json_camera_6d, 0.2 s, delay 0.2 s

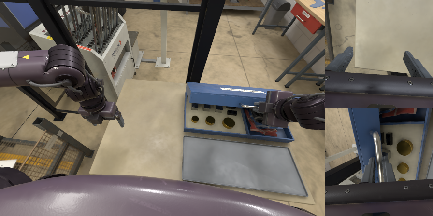R 370 -3 522, 7 -6 100, -10 99 7, 13. L -216 62 540, 0 56 83, 100 4 -3, 100. Base. Head 7 56. Camera 647, 0 -56 -83
{"right": {"position": [0.370, -0.003, 0.522], "rotation": [0.993, 0.102, -0.066, -0.097, 0.993, 0.068], "gripper": 0.013}, "left": {"position": [-0.216, 0.062, 0.540], "rotation": [0.054, -0.826, 0.561, 0.999, 0.045, -0.030], "gripper": 0.100}, "base": [0.000, 0.000, 0.000], "head": [0.121, 0.969]}

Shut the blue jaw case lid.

{"right": {"position": [0.367, 0.039, 0.538], "rotation": [0.993, 0.100, -0.068, -0.093, 0.991, 0.099], "gripper": 0.013}, "left": {"position": [-0.216, 0.062, 0.540], "rotation": [0.054, -0.826, 0.561, 0.999, 0.045, -0.030], "gripper": 0.100}, "base": [0.000, 0.000, 0.000], "head": [0.120, 0.969]}
